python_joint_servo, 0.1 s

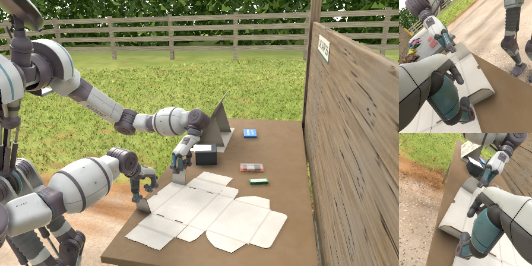R joints 51 49 -60 123 55 -54 -3, 506 -43 74, 2 6 -100, 42 91 6, 26, tips 24 26 130, 25 92 135, 9 54 93. L joints 49 33 -31 90 84 -98 -81, 615 181 72, -2 -6 -100, 41 91 -6, 22, tips 24 -31 128, 24 -92 135, 9 -55 93. Torso joints 518. Base. Camera 864 -1166 758, -11 93 -34, 99 11 -3
right.servo_j([0.898, 0.849, -1.054, 2.140, 0.957, -0.939, -0.051])
right.gripper.move(0.026)
right.move_thumb(0.024, 0.026, 0.130)
right.move_index(0.025, 0.092, 0.135)
right.move_middle(0.009, 0.054, 0.093)
left.servo_j([0.855, 0.582, -0.532, 1.574, 1.474, -1.709, -1.409])
left.gripper.move(0.022)
left.move_thumb(0.024, -0.031, 0.128)
left.move_index(0.024, -0.092, 0.135)
left.move_middle(0.009, -0.055, 0.093)
torso.move(0.518)
base.move(0.000, 0.000, 0.000)

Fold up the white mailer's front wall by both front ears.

right.servo_j([0.900, 0.836, -1.054, 2.130, 0.955, -0.935, -0.052])
right.move_thumb(0.024, 0.027, 0.131)
left.servo_j([0.854, 0.576, -0.534, 1.577, 1.477, -1.708, -1.401])
left.gripper.move(0.024)
left.move_thumb(0.023, -0.028, 0.132)
left.move_middle(0.008, -0.055, 0.093)
